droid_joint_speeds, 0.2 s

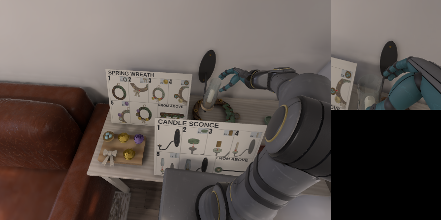R joints -5 7 -27 116 68 47 -49, 495 -7 316, 5 61 -79, 100 -8 0, 64, tips 13 1 105, 18 77 106, 3 77 105. Torso joints 575. Base. Camera 11 167 776, 57 7 -82, 12 -99 0

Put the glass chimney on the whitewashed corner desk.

[-0.06, 0.10, 0.12, 0.18, 0.34, -0.21, -0.30, 0.24, 0.000, 0.000, 0.000, 0.000, 0.000, 0.000, 0.000, 0.000, 0.000, 0.000, 0.000, 0.000, 0.00]
